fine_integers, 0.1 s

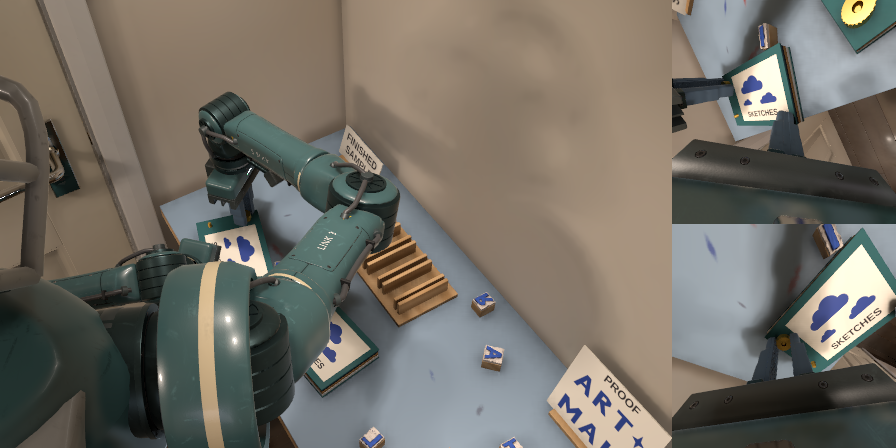R 549 -183 37, 0 0 -100, -91 42 0, 18. L 411 -139 38, 56 -16 -81, -76 29 -58, 0. Base. Camera -301 -312 978, 65 -2 -76, -7 -100 -4
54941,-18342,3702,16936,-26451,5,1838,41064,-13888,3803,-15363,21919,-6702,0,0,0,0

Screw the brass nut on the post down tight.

54940,-18345,3549,13867,-28183,4,942,41010,-13809,3510,-15394,21972,-6590,0,-14,1,-1
